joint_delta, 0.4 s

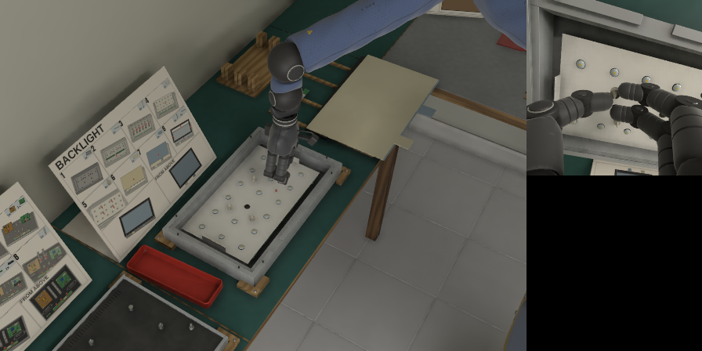R joints 93 33 -112 91 -69 1 47, 813 -204 72, 0 0 -100, -18 98 0, 0, tips 0 -13 159, 15 14 162, -15 6 158. Torso joints 750. Base. Camera 235 790 1304, 37 -57 -74, -84 -54 0

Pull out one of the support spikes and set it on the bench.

R528554451550526502240499t500506496i500490495m500499499 T503 B500500500
